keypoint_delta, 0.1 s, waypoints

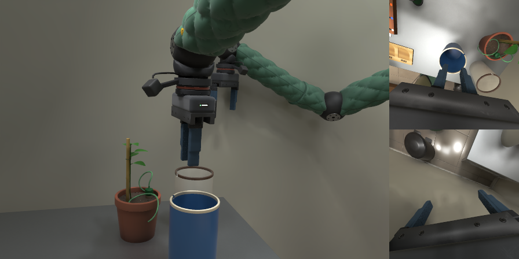R 108 114 1091, 0 100 0, -64 0 -77, 110. L -2 159 580, 0 100 0, -36 0 93, 30. Camera 1248, 1 18 98, 100 -5 0

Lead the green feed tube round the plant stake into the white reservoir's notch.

R500499500499501500499501500 L501511514508500503493500499
